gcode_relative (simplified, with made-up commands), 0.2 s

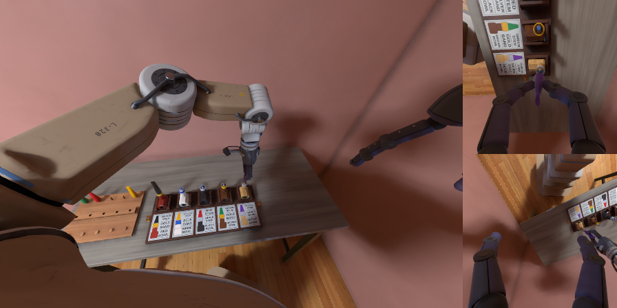R 345 -195 448, 0 0 -100, 0 100 0, 126, tips 0 -74 146, 0 74 147. L 467 101 165, 0 0 -100, 88 47 0, 10, tips 0 12 145, 0 -15 146. Base. Head 20 45. Camera 93 26 650, 66 24 -71, 34 -94 0

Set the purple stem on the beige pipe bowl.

T1 G91 G1 X-0.1 Y0.4 Z0.1
T2 G91 G1 X-0.2 Y0.6 Z0.0 A0.0 B0.0 C0.0 S0.0
